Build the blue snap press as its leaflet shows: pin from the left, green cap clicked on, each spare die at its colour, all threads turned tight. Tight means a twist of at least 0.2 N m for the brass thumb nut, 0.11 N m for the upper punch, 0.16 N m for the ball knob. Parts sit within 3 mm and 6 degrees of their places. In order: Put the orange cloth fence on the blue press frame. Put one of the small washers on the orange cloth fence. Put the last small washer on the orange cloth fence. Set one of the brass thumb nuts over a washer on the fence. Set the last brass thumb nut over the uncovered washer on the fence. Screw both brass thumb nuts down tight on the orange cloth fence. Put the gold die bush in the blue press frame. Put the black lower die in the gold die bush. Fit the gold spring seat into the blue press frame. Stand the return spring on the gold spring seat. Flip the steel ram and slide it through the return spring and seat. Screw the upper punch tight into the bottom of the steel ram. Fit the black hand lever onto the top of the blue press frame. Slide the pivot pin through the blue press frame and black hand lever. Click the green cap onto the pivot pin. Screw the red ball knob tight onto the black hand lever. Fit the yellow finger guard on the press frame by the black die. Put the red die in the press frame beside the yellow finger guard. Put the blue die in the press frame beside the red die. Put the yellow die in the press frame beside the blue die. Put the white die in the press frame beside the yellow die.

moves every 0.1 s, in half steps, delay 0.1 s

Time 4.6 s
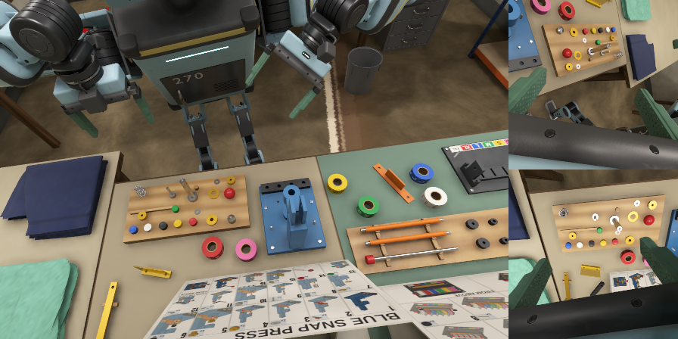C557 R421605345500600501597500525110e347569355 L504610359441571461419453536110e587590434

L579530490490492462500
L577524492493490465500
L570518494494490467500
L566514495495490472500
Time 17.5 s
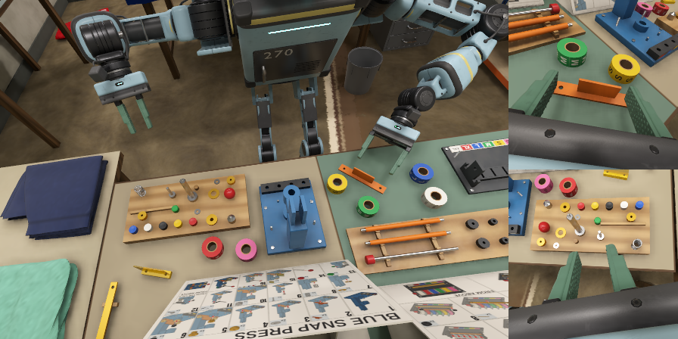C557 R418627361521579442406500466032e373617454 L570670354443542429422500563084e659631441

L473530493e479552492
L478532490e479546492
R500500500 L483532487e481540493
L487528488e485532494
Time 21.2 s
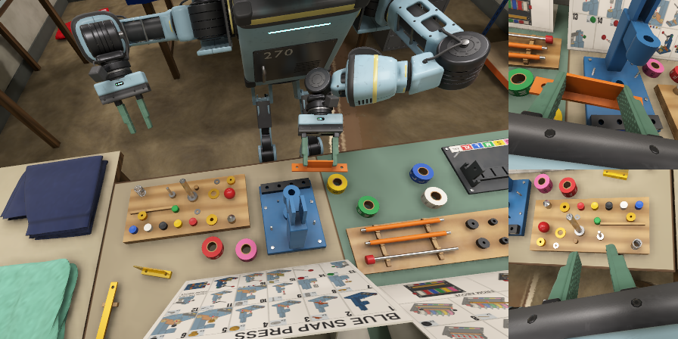C557 R418627360521579442406500466032e373617454 L525655341498543410400500502063e599608380

L439550434496480501500e378486485
L447542442498484501500e404506495
L460532458500488500500
L476522475
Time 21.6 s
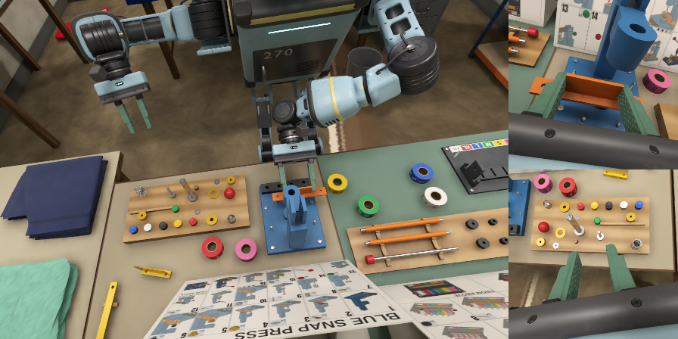C557 R418627360521579442406500466032e373617454 L513665328510540409401500489063e577608378

L491510489
hold
hold
L499500496
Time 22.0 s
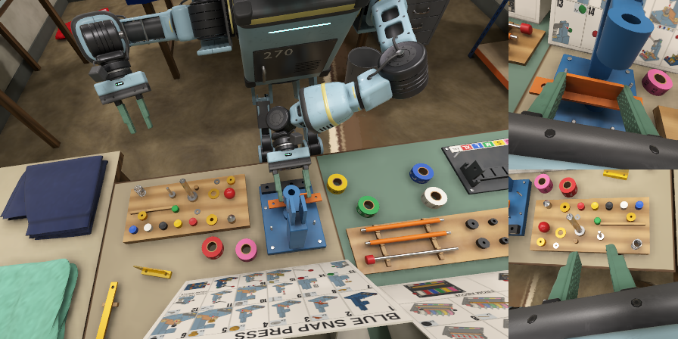C557 R418627361521579442406500466032e373617454 L512666327510541409401500489063e576610378

L498500479
L495502457502500501500
L492504444
L493506442
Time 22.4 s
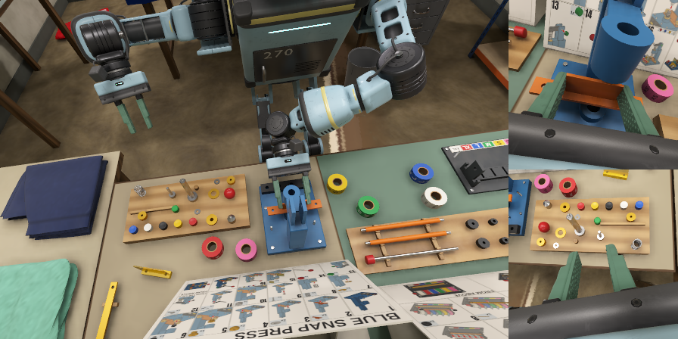C557 R418627361521579442406500466032e373617454 L511667319510541410401500489063e575611378

L495512459
L496518478
L498516491
L501512498502502501500
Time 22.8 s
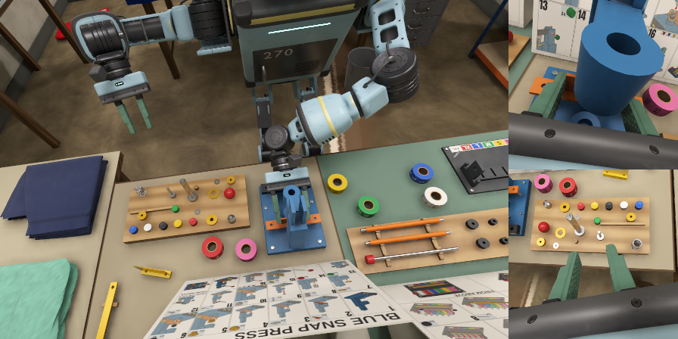C557 R418627361521579442406500466032e373617454 L510670313510541410401500489063e573614379

L500512500
L500510500
L499506502
hold
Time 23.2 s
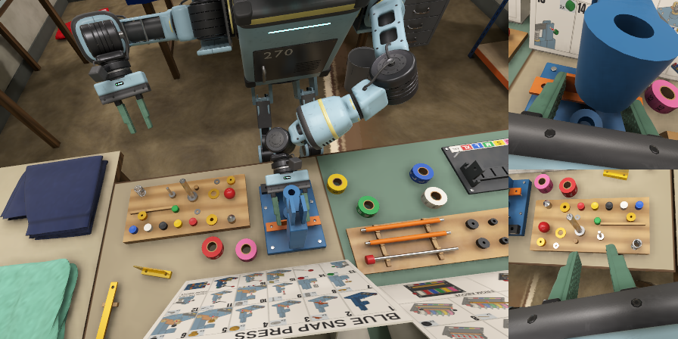C557 R418627361521579442406500466032e373617454 L510672313509542410401500490063e573615379

hold
L500508500e494500500
L500518500e489506501
L500520500
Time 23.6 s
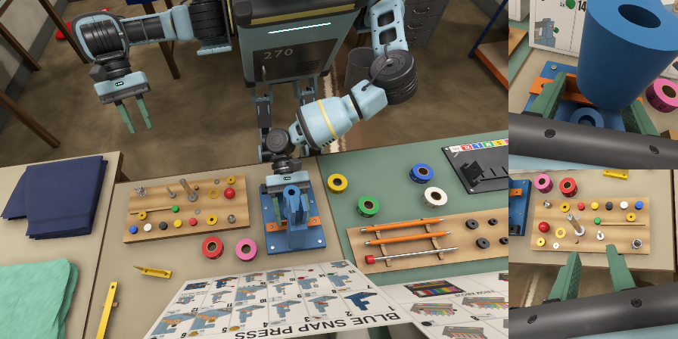C557 R418627361521579442406500466032e373617454 L510674313509542410401500490063e572615379

L500520500
hold
L499504502500500500515
hold
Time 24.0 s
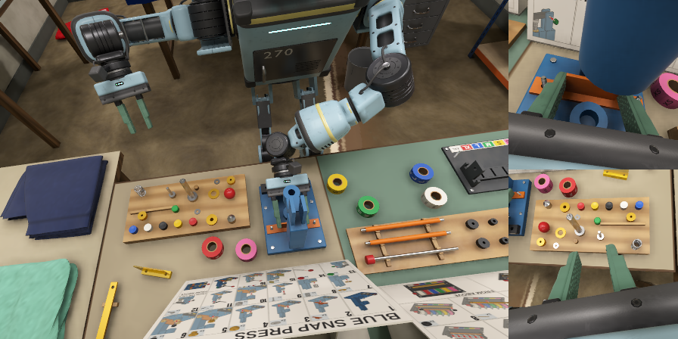C557 R418627361521579442406500466032e373617454 L510676313509542410401500490064e571617379

L500500500
hold
hold
hold
R518518495502508501497 L498488524
